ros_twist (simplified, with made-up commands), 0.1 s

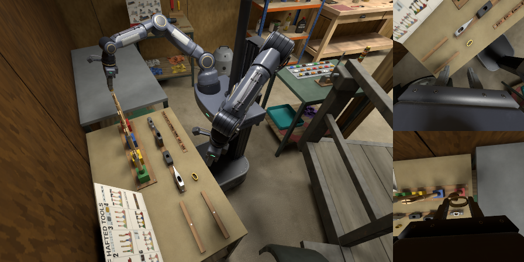R 656 -259 1107, 28 1 -96, 1 -100 0, 46. L 375 428 1083, 12 -12 -98, -71 -71 0, 43. Base. Camera 622 800 1746, -30 -60 -74, -89 45 -1

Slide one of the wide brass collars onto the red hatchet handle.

right_twist: {linear: {x: -0.001, y: 0.061, z: -0.031}, angular: {x: 0.02, y: -0.01, z: 0.03}}
right_gripper: {position: 0.036}
left_twist: {linear: {x: 0.000, y: 0.000, z: 0.000}, angular: {x: 0.00, y: 0.00, z: 0.00}}
left_gripper: {position: 0.043}
cmd_vel: {linear: {x: 0.000, y: 0.000}, angular: {z: 0.00}}
